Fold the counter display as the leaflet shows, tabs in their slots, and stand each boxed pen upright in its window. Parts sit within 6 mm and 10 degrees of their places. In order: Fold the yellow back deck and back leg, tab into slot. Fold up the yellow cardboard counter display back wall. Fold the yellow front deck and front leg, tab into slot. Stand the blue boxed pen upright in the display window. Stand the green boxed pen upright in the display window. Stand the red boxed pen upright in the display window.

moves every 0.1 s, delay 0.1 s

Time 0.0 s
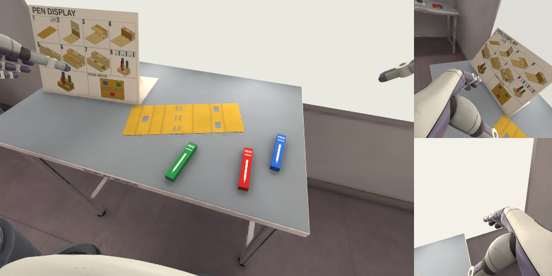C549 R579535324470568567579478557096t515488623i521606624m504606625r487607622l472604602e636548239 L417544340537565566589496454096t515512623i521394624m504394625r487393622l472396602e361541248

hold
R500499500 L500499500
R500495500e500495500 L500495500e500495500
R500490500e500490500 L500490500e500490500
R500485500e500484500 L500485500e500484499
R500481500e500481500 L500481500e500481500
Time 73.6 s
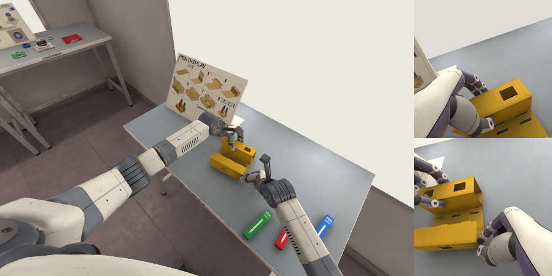C549 R533668345430563534569545557000t513539623i517549624m507545563r490542556l478541551e575633235 L531661381527595483445501417040t515481624i524426626m505426625r490457556l478458551e444611312

R505496510483519513500e506492526
R505496512484520512500t508517494i502487494r499501500l500501500e509489528
R507496513485521511500e508488528
R507496514485520510500e504488527
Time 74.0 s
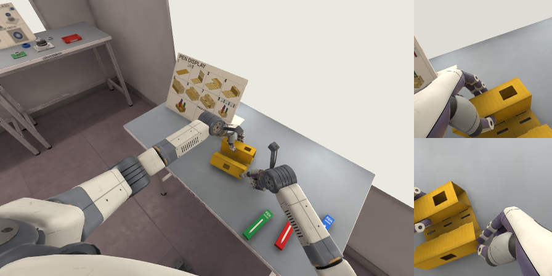C549 R535667347429559538569568524000t512540623i517550624m507545563r490542556l478541551e577630244 L531661381527595483445501417040t515481624i523426626m505426625r490457556l478458551e444611312

R508497515485519510500t510515494i503485493e504487528
R507498515486515510500e500489526
R507500514487512509500e496491524
R505501512489509507500
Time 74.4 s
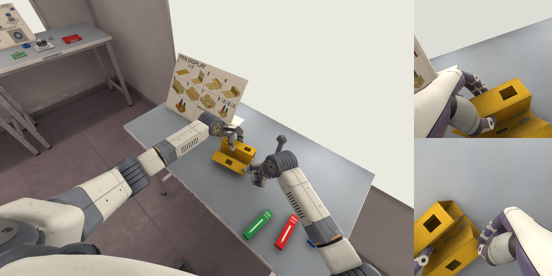C549 R538665352431558544561579492000t512541622i517552625m507545563r490543556l478542551e579625254 L531661381527595484445501416040t515481624i523426626m505426625r490457556l478458551e444611312

R504502509491507505500
R502502506495504503500
hold
hold
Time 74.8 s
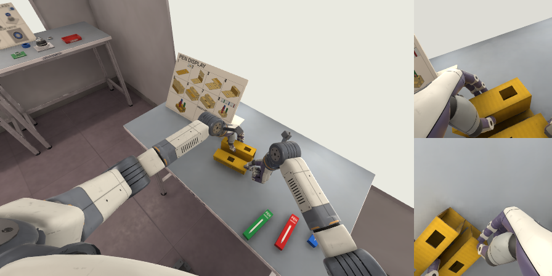C549 R540665355430558543553581477000t512541622i517552625m507545563r490543556l478542551e577623259 L531661381527595484445501416040t515481624i523426626m505426625r490457556l478458551e444611312

Rt510513495i503483492
Lt501481496
R500502503
Ri502482491
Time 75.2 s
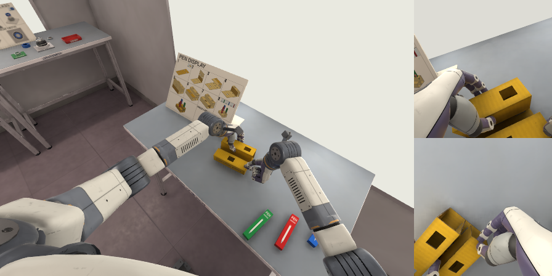C549 R540665355430558543553582477000t514541622i518552625m507545563r490543556l478542551e577623260 L531661381527595484445501416040t515481624i523426626m505426625r490457556l478458551e444611312

R501502504
hold
hold
hold
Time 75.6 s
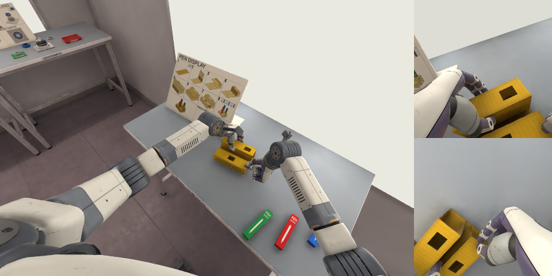C549 R540665356430558543553582477000t514541622i518552625m507545563r490543556l478542551e577623260 L531661381527595484445501416040t515481624i523426626m505426625r490457556l478458551e444611312

R499502500
R498503500
R498503500
Rt510514495i502482492
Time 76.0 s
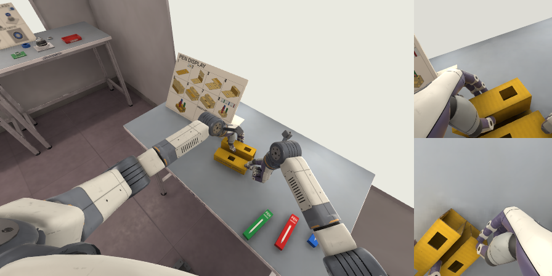C549 R540665356430558543553582477000t514541622i518552625m507545563r490543556l478542551e577623260 L531661381527595484445501416040t515481624i523426626m505426625r490457556l478458551e444612312

hold
hold
hold
hold
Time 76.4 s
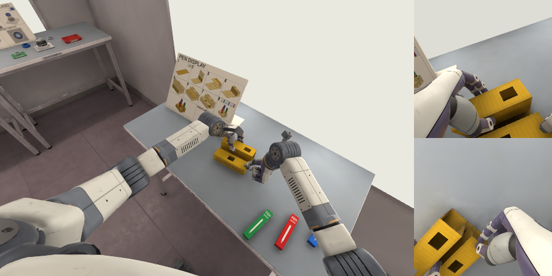C549 R540665355430558543553582477000t516541623i516553625m507545563r490543556l478542551e576623260 L531661381527595484445501417040t514482624i523426626m505426625r490457556l478458551e444612312

hold
R500502502t507513495
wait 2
R500504502
R500506502
R500507502
R500507502 Lt503481496
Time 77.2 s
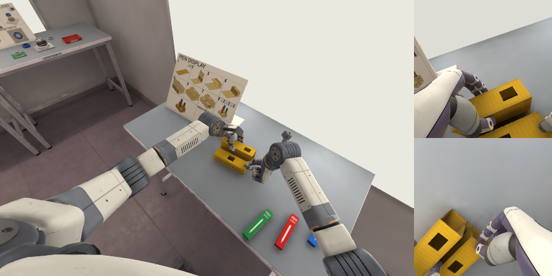C549 R540666356430557543553582477000t516539623i517551625m507545563r490543556l478542551e576623260 L531661381527595484445501417040t514481624i523426626m505426625r490457556l478458551e444612313

hold
Rt506516494i503484492
R499504502
R499502502
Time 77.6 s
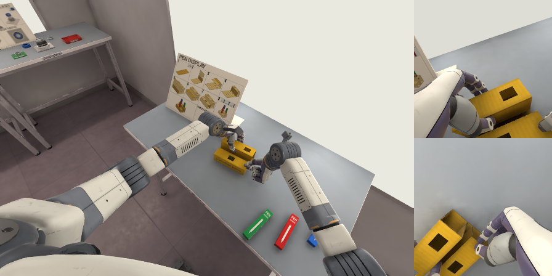C549 R540666356430557543553582477000t516539623i517551625m507545563r490543556l478542551e577623260 L531661381527595484445501417040t514481624i523426626m505426625r490457556l478458551e444612313

R499501502
R499501502t505514495i502482491
hold
R500501501
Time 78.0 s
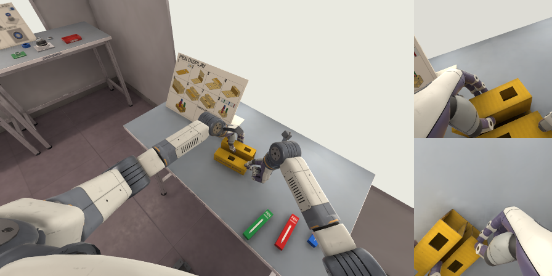C549 R540666356430558543553582477000t517540623i517552625m507545563r490543556l478542551e576623260 L531661381527595483445501417040t514482624i523426626m505426625r490457556l478458551e444612312

Ri503484492
hold
hold
R500500501i503482492
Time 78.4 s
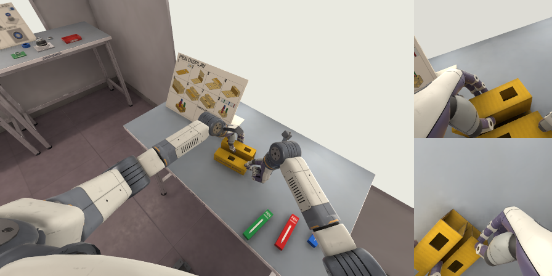C549 R540665356430557543553582477000t516540623i517552625m507545563r490543556l478542551e576623260 L531661381527595483445501417040t514482624i523426626m505426625r490457556l478458551e444612312

hold
R498500500i503481491 Lt504480496
R498501498t504512496i502480490
R498502498
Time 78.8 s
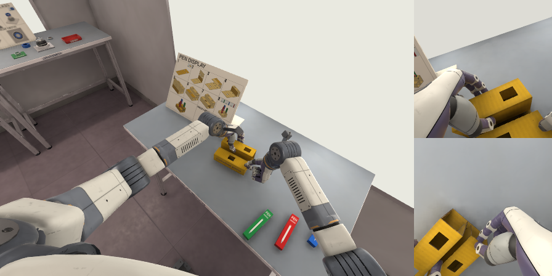C549 R540665355430558543553582477000t517541623i518552625m507545563r490543556l478542551e576623260 L531661381527595483445501417040t514482624i524426626m505426625r490457556l478458551e444612312

Ri503483492
hold
hold
R498502498
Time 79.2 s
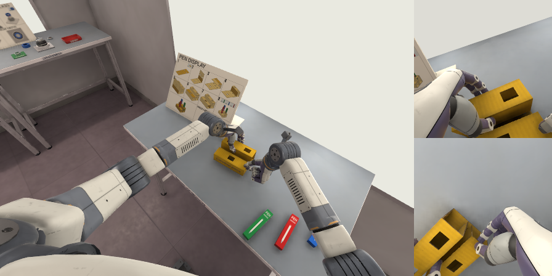C549 R539665355430557543553582477000t517540623i517552625m507545563r490543556l478542551e576623259 L531661380526595483444501417040t514482624i524427626m506427625r490457556l478458551e444612312

R497501496i503482492
R497501497
R498502498t503513496i503481491
Ri502480490
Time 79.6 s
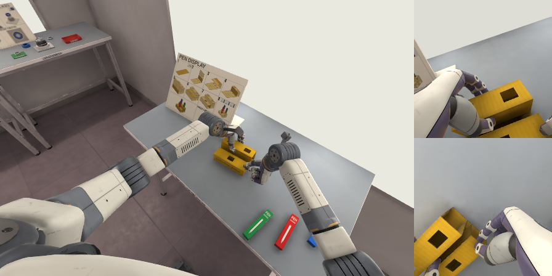C549 R539665354430557543553582477000t518540623i519552625m507545563r490543556l478542551e576624259 L531661380526595483444501417040t514482624i524427625m506427625r490457556l478458551e444612312

hold
R499501500t503513495i503482492 Lt506479496m500510497
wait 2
R499500500t503513495i504481491
hold
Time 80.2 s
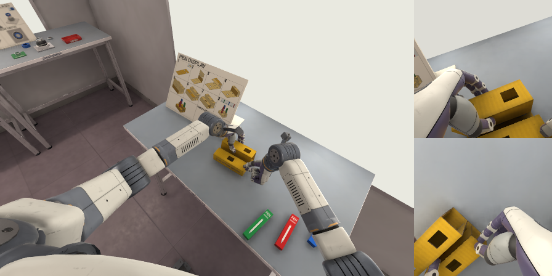C549 R539665354430557543553582477000t517540623i517552625m507545563r490543556l478542551e576624258 L531661380526595483444500417040t514483624i524427625m506427625r490457556l478458551e444611312

R498500499
R498501498
hold
Rt502513495i504482491
